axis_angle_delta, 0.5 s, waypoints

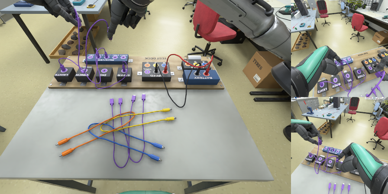R 540 96 236, 3 55 -84, 100 -5 1, 2, tips 14 34 124, 16 58 126, 7 45 63, -10 43 56, -22 42 51. L 611 219 239, 1 -55 -83, -100 -1 0, 2, tips 13 -35 124, 16 -58 126, 7 -45 63, -10 -43 56, -22 -42 51. Base. Head 0 40. Camera 162 0 400, 64 0 -77, 0 -100 0

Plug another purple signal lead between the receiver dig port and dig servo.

right position: 6.2 6.8 -7.0; rotation: 0.74 0.00 -0.67 0.6; gripper: 0.0; thumb: 0.2 1.9 -0.7; index: 0.3 -2.0 -0.8; middle: 0.0 0.0 -0.1; ring: 0.0 -0.1 0.0; little: 0.0 0.0 -0.1
left position: 10.2 5.1 -6.9; rotation: -0.65 -0.60 -0.47 0.3; gripper: 0.0; thumb: 0.4 -1.8 -0.6; index: 0.3 1.9 -0.7; middle: 0.0 0.0 0.0; ring: 0.0 0.0 -0.1; little: 0.0 0.0 0.0
base: 0.0 0.0 0.0
head: 0.2 -0.1
